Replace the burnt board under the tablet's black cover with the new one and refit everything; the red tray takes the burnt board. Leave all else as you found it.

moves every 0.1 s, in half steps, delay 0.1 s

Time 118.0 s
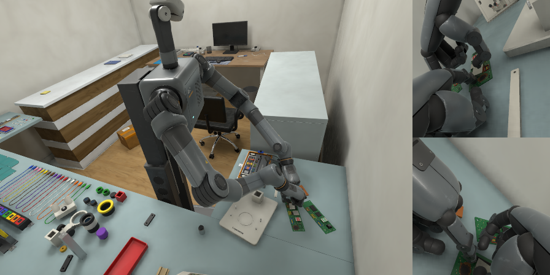C535 R571714407501600501598500478011t517528607i526566609m506544575r487540566e485625360 L574724429502598480488520597000t535423594i531375613m506460564r487463559e528631518

Li497524511
Li497526510
L498528505i497526510
Li497527510
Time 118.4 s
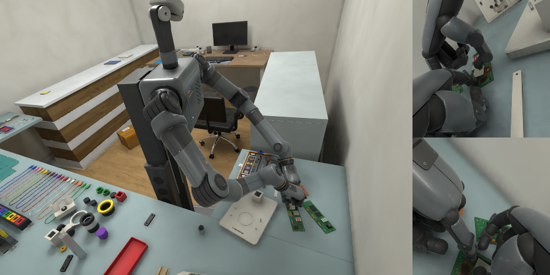C535 R571714407501600501598500478011t517528607i526566609m506544575r487540566e485625360 L574724428502598479488521597000t535423594i531378615m506460564r487463559e528631517

Li497529510
Li497530510
Li497532510
R506504499 Li497533509
Li497534509
Li496534509
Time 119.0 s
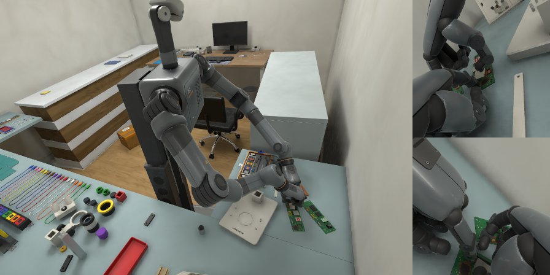C535 R571714407501600502598500478011t517528607i526566609m506544575r487540566e485625360 L574723427502598478488522597000t535423594i530382617m506460564r487463559e528631517

Li496535508
Li496536508
hold
hold
L500536512i496535508
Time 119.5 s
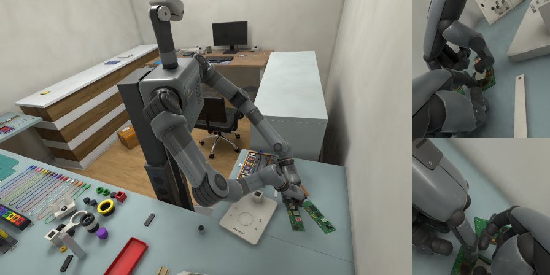C535 R571714407501600502598500478011t517528607i526566609m506544575r487540566e485625360 L574723426502598478488522597000t535423594i530385618m506460564r487463559e528631517

L501536506
L501538506i496535507
Li496536506
hold
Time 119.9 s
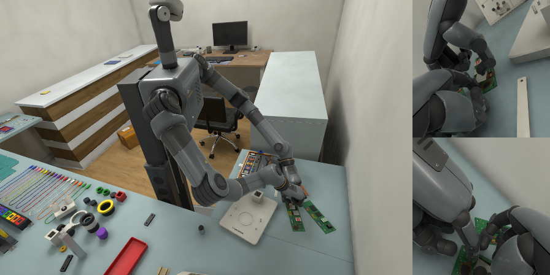C535 R571714407501600501598499478011t517528607i526566609m506544575r487540566e485625360 L574722425502597478488522597000t535423594i530389620m506460564r487463559e528631516

hold
R503504494499504498500 Li497533506
R501504490499510494500
R498504485499516489500
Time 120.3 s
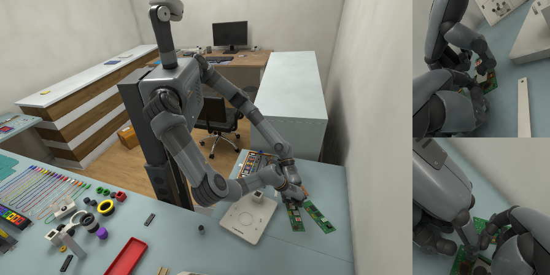C535 R571714406502600501597498476011t517528607i526566609m506544575r487540566e484626360 L574722425502597477488523597000t535423594i530389620m506460564r487463559e528631516

R497504481498518488500 Li497532506
R498504483499516489500
R502504487500512491500
hold
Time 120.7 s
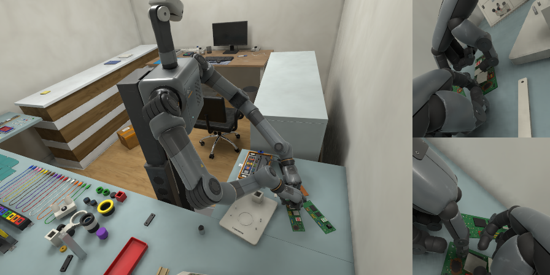C535 R570714403511599499593490464011t517528607i526566609m506544575r487540566e480629361 L574722425502597477488523597000t535423594i530390621m506460564r487463559e528631516

R504504498500502500500
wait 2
Li497532505
hold
R505506497
hold
